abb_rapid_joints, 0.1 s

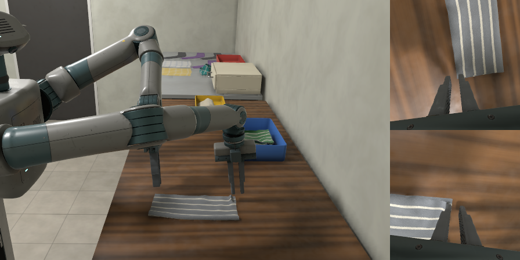R joints 101 -3 -113 52 -73 75 -37, 763 52 41, 13 -1 -99, 99 -2 13, 18. L joints 120 31 -126 128 94 -46 -90, 493 87 42, 10 -23 -97, -2 -97 23, 18. Torso joints 569. Base. Camera 613 -1010 676, 0 93 -37, 100 1 2
T_ROB_R: MoveAbsJ [100.9,-3.2,-112.7,51.7,-72.9,74.6,-36.7], vmax, fine, tool0;
T_ROB_R: g_MoveTo 18.3;
T_ROB_L: MoveAbsJ [120.3,30.5,-126.4,127.7,93.7,-46.1,-90.5], vmax, fine, tool0;
T_ROB_L: g_MoveTo 17.9;
Set_torso [568.9];
Set_base [0.0,0.0,0.0];

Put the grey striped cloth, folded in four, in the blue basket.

T_ROB_R: MoveAbsJ [101.1,-3.0,-112.6,52.0,-73.1,74.3,-36.5], vmax, fine, tool0;
T_ROB_L: MoveAbsJ [120.8,30.5,-126.4,127.8,94.0,-46.7,-90.5], vmax, fine, tool0;
